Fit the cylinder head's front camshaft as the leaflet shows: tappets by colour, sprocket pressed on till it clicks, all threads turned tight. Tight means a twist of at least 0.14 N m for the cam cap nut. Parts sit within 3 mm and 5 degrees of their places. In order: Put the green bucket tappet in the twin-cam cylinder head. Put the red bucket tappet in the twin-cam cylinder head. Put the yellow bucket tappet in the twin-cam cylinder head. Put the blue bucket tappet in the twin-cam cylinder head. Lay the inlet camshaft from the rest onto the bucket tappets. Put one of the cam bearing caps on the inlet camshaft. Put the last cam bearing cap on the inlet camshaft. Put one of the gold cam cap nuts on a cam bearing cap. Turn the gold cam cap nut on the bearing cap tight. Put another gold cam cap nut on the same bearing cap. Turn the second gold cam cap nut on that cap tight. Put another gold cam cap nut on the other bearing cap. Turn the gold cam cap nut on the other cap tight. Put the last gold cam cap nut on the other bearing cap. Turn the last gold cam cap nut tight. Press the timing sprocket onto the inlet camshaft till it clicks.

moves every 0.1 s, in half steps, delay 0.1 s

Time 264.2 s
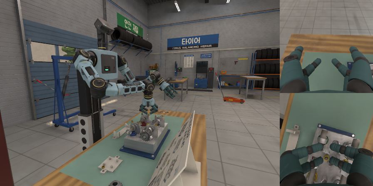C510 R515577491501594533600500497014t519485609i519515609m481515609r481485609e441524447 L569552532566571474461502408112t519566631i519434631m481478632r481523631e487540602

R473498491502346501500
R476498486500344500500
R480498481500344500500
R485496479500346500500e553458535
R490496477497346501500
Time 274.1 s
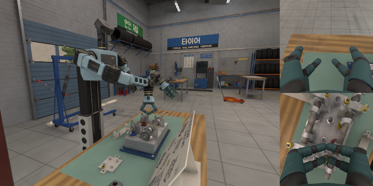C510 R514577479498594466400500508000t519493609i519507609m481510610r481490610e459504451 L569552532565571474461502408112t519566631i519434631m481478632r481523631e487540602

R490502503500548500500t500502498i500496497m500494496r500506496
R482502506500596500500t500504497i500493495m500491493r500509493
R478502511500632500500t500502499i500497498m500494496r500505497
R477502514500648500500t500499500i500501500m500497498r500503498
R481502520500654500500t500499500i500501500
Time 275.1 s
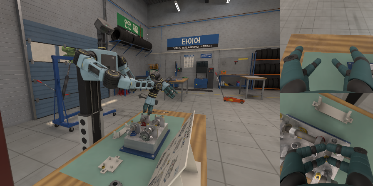C510 R509577486467594503511500599000t519493608i519506607m481510609r481490609e458512456 L569552532565571473461502408112t519566631i519434631m481478632r481523631e487540602

R511500522500656500500t500501499i500498498m500494496r500506496
R517500518502656501500t500499500i500501500m500497498r500503498
R520500515502654501500e443534466
R522500509502654501500t500499500i500501500
R523500503503654499500
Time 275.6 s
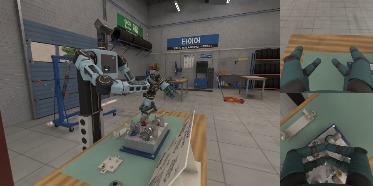C510 R513577490488594530593500536000t519493608i519507608m481510609r481490609e448520450 L569552532565571473461502408112t519566631i519434631m481478632r481523631e487540602

R525500497503656499500t500503499i500496498m500494496r500506496
R523500492503656499500t500505497i500493495m500491493r500509493
R521500487503654499500t500505497i500492495m500490493r500510493
R518500483501654498500t500501499i500498498m500494496r500506496
R513500479501654498500t500499501i500501501m500497498r500503498
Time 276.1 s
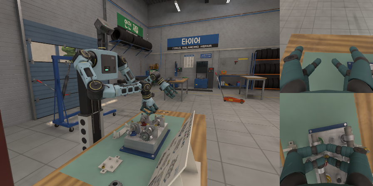C510 R519577489522594525575500434000t519494607i519505607m481509609r481490609e437527446 L569552532565571473461502408112t519566631i519434631m481478632r481523631e487540602

R508500475501654498500t500498501i500502501
R504500474501654498500e497534550
R498500473499654497500e507532561
R493500475499648497500t500502498i500497497m500494496r500507496e516526567
R492500482499608497500t500505497i500493495m500491494r500510494
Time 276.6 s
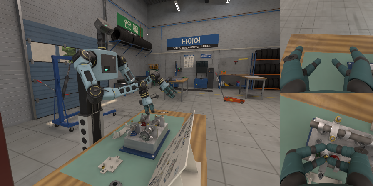C510 R520577484533594492477500403000t519492608i519507608m481509609r481490609e434534454 L569552532565571474461502408112t519566631i519434631m481478632r481523631e487540602

Rt500506496i500492495m500491493r500511493
R497500497498522499500t500503498i500495497m500492494r500509494
Rt500499501i500501501m500497498r500504498
Rt500498501i500502501m500498498r500503498
Ri500502501
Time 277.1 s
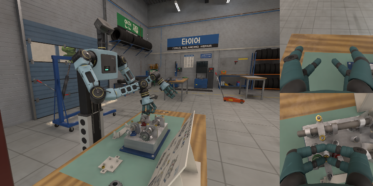C510 R520577482529594480443500418000t519493608i519507607m481509609r481490609e435536461 L569552532565571474461502408112t519566631i519434631m481478632r481523631e487539602

Rt500499500i500502500r500502498
R499498497t500496500i500504501m500501499r500499499
R499494497t500493501i500507501m500504500r500496500
R498490499t500493501i500507501m500506500r500495500
R494490498501474503500m500505501
R489494495504428510500
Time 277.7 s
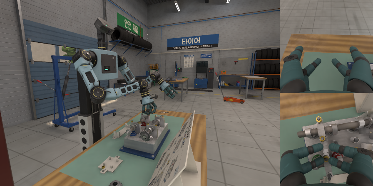C510 R520577482528594480444500417012t519486609i519513609m481513609r481487609e435536461 L569552532565571474461502408112t519566631i519434631m481478632r481523631e487539602

R484498491504384517500
R484500487504358521500e497460428
R486500486500350522500e513452436
R492500484498348521500
R496498488492346520500
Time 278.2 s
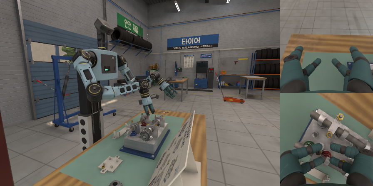C510 R517577480522597503523498403015t519484609i519515609m481515609r481485609e434531450 L569552532565571474461502408112t519566631i519434631m481478632r481523631e487540602

R502498490489346517500
R505498493483346515500
R509498495482346512500
R512498498478346506500
R512498503478346502500
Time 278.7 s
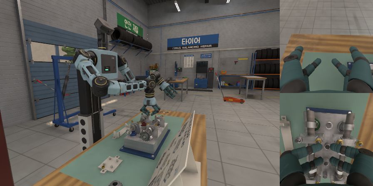C510 R518577478503600507597499476015t519484609i519515609m481515609r481485609e444521447 L569552532566571474461502408112t519566631i519434631m481478632r481523631e487540602

R511500509478346495500
R511500515480348492500e522470498
R509500521481348488500e513472490
R505500524485348483500
R499500528489346480500
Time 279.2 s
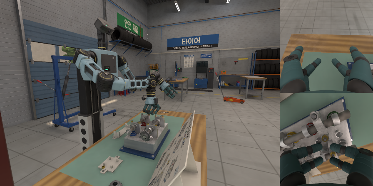C510 R521577481506600495566500575015t519484609i519515609m481515609r481485609e450515448 L569552532565571474461502408112t519566631i519434631m481478632r481523631e487540602

R496500531493346480500
R490500530498346480500
R485500531501348483500
R482500527503346486500
R481500525503346493500
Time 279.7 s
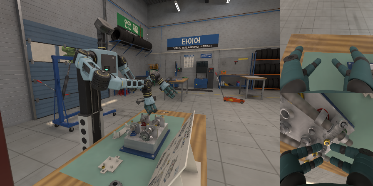C510 R520577487520598507464500593015t519484609i519515609m481515609r481485609e446512441 L569552532565571474461502408112t519566631i519434631m481478632r481523631e487540602

R479500519503346497500
R477500514502346501500
R479500509502370501500
R484500507500416500500
hold
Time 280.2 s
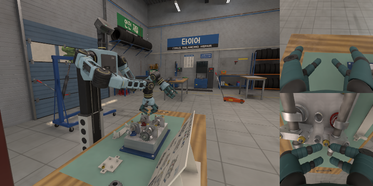C510 R516578491504597523402500518015t519484609i519515609m481515609r481485609e448509441 L569552532565571474461502408112t519566631i519434631m481478632r481523631e487539602

hold
hold
hold
Rt500505500i500495500m500495500r500505500
R498500499
R498502499t500505500m500495500
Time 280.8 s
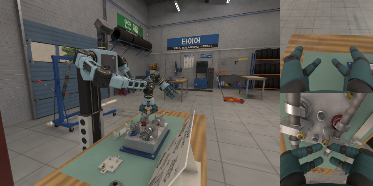C510 R515578491502597523400500508013t519485609i519515609m481515609r481486609e449509441 L569552532565571474461502408112t519566631i519434631m481478632r481523631e487540602

R500502500500508500500t500505500i500495500m500495500r500505500e503496499
R505502498500546500500t500505500i500495500m500495500r500505500e496498494
R512500496500588500500t500505500m500495500r500505500
R516500492501622498500t500501500i500499500m500499500r500501500
R516502487501638498500t500507493i500489491m500491492r500509492
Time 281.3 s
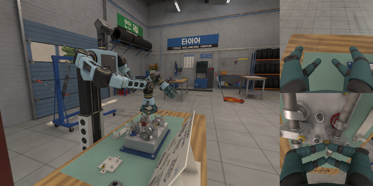C510 R517578490506597522404500527003t519491610i519510610m481507609r481493609e448508440 L569552532565571474461502408112t519566631i519434631m481478632r481523631e487540602

R515502485503644499500t500513487i500480480m500483482r500517482
R512502481503646499500t500517481i500476471m500479473r500521474
R507502479503646499500t500517482i500476472m500480477r500520477
R503500477501644498500t500518482r500519479
R497500475501644498500
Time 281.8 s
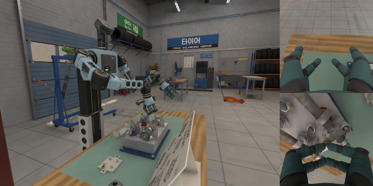C510 R520578487523597507470500595003t519491609i519510609m481505606r481496606e445512440 L569552532565571474461502408112t519566631i519434631m481478632r481523631e487540602

R493500475500644500500
R489500478500646500500e515524537
R484500481498646499500e518522540
R481500483498644499500
R477500486498644499500
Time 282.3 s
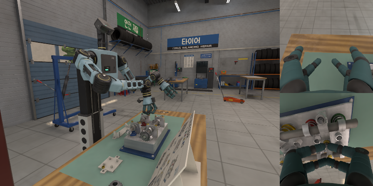C510 R519578482518597485565500576003t519491609i519510610m481505606r481496606e447517446 L569552532566571474461502408112t519566631i519434631m481478632r481523631e487540602

R475500492500644500500
R474500496500644500500
R474500500500644500500
R476500505500636500500
R482500506498598499500e508512529
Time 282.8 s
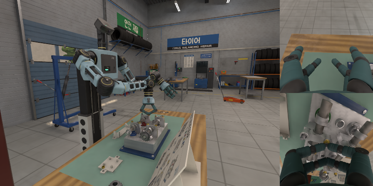C510 R514578480496597476599500484003t519491609i519510610m481505606r481496606e449523455 L569552532565571474461502408112t519566631i519434631m481478632r481523631e487540602

R488500502498554499500
hold
hold
hold
hold
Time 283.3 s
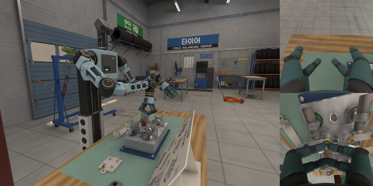C510 R512578481487597479583499444003t519491609i519510610m481505606r481496606e450524459 L569552532565571473461502408112t519566631i519434631m481478632r481523631e487540602

R496500500502520501500
R492500503502540501500
R491500505500556500500
R491500507500562500500
R491500507500564500500
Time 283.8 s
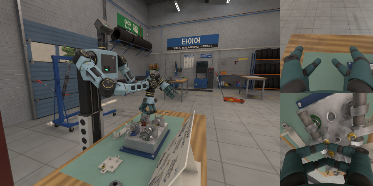C510 R511578481483597483569500428003t519491609i519510610m481505606r481496606e450525460 L569552532565571474461502408112t519566631i519434631m481478632r481523631e487540602

R491500507500564500500
R492500508500564500500
R492500508500564500500
R494500508500564500500
R494500508500564500500
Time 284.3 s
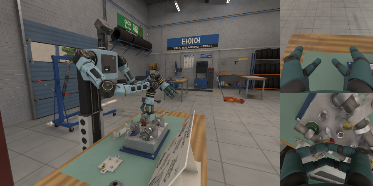C510 R510578484477597492530500405003t519491609i519510610m481505606r481496606e449528464 L569552532565571473461502408112t519566631i519434631m481478632r481523631e487540602

R496500509500564500500e498506510
R496500509500564500500
R498500510500564500500
R498500510500560500500
R498500506500544500500
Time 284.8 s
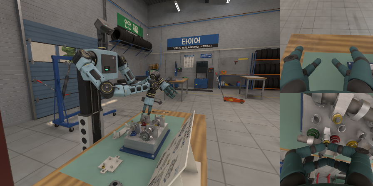C510 R510578486476597503486500401003t519491609i519510609m481505606r481496606e448530466 L569552532565571474461502408112t519566631i519434631m481478632r481523631e487540602

hold
hold
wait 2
Rt500514488i500479480m500484485r500516486
Rt500505496i500492494m500494495r500506495
Rt500499500i500501500m500501500r500499500
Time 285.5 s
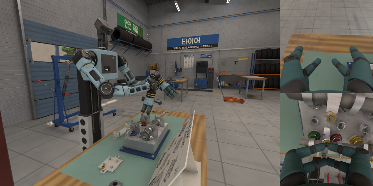C510 R510578487477597506472500404003t519491610i519510610m481505606r481495606e448531467 L569552532565571473461502408112t519566631i519434631m481478632r481523631e487540602

Rt500497500i500504500m500503500r500497500
Rt500494500i500506500m500505499r500495499
Rt500490500i500510500m500510501r500490501
R497498501i500506500
Rt500496500m500508502r500492503
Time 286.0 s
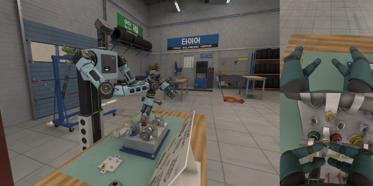C510 R510578487477597506471499404017t519483610i519516609m481512607r481488607e447531467 L569552532565571474461502408112t519566631i519434631m481478632r481523631e487540602

hold
Rt500501500
hold
hold
R498498499
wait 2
R498496499
hold
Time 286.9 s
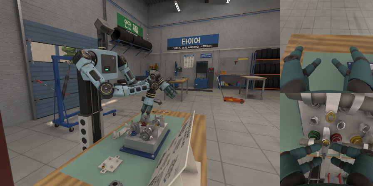C510 R510578487477597506471500404020t519482609i519518609m481518609r481483609e447531467 L569552532565571474461502408112t519566631i519434631m481478632r481523631e487540602

hold
hold
hold
R495478496501502498500
R489458485499506497500e494496478
R470456451497516492500e468506452
